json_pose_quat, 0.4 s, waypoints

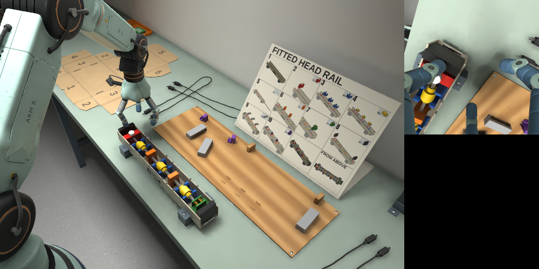R 474 197 76, -7 2 -100, 97 -22 -7, 83, tips 0 -48 147, 44 25 147, -44 25 147. Base. Camera -44 -484 752, 57 46 -67, 61 -79 -2
{"arm": {"position": [0.474, 0.197, 0.076], "rotation": [0.028, -0.782, -0.622, 0.020], "gripper": 0.083, "thumb": [0.000, -0.048, 0.147], "index": [0.044, 0.025, 0.147], "middle": [-0.044, 0.025, 0.147]}, "base": [0.000, 0.000, 0.000]}

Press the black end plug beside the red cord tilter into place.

{"arm": {"position": [0.485, 0.160, 0.094], "rotation": [0.021, -0.828, -0.560, 0.003], "gripper": 0.095, "thumb": [0.000, -0.056, 0.147], "index": [0.048, 0.027, 0.147], "middle": [-0.047, 0.027, 0.147]}}
